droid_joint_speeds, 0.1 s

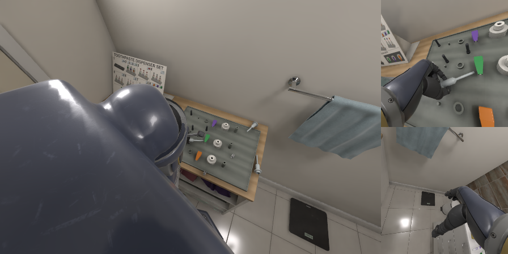R joints 50 34 -14 117 35 -115 -17, 412 -361 289, 0 0 -100, 100 9 0, 96, tips 15 -12 123, 21 106 124, 4 106 125, -13 107 122, -28 104 102. L joints 53 -21 1 110 6 -52 8, 284 426 30, 16 -9 -98, -49 -87 0, 8, tips 15 -31 124, 15 -64 125, 6 -43 74, -10 -40 66, -21 -39 60. Torso joints 668. Base. Head 58 53. Camera 71 62 720, 32 50 -80, 85 -53 0

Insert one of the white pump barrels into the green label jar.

[0.00, 0.00, 0.00, 0.00, 0.00, 0.00, 0.00, 0.00, 0.000, 0.000, 0.000, 0.000, 0.000, 0.000, 0.000, 0.000, 0.000, 0.000, 0.000, 0.000, 0.000, 0.000, 0.000, 0.00, 0.00, 0.00, 0.00, 0.00, 0.00, 0.00, 0.97, 0.000, 0.000, 0.000, 0.000, 0.000, 0.000, 0.000, 0.000, 0.000, 0.000, 0.000, 0.000, 0.000, 0.000, 0.000, 0.000, 0.000, 0.000, 0.00, 0.00, 0.00]
